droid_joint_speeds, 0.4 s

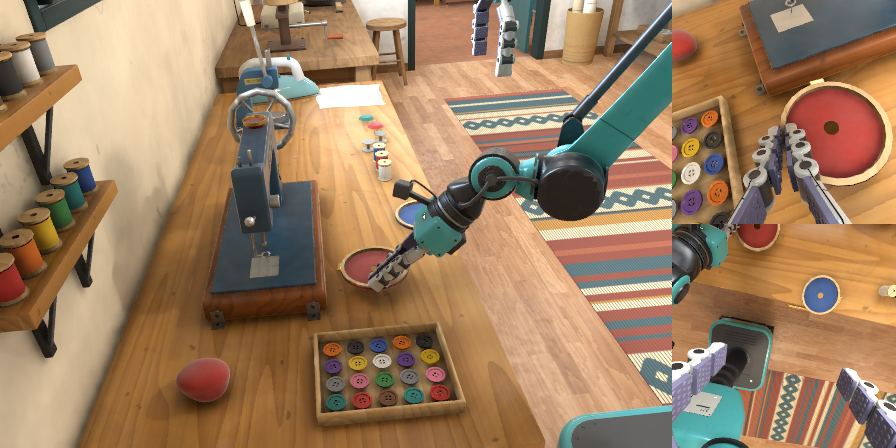R joints 11 6 103 0 90 -11, 488 -258 347, 0 0 -100, 0 -100 0, 116. L joints -26 54 149 -14 50 22, 704 -84 60, 66 -11 -75, -16 -99 1, 4. Torso joints 160. Camera 784 621 611, -2 -85 -53, -100 6 -7

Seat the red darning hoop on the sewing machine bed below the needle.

[0.00, 0.00, 0.00, 0.00, 0.00, 0.00, 0.00, 0.00, -0.06, -0.05, 0.00, 0.00, 0.00, 1.00, 0.000]
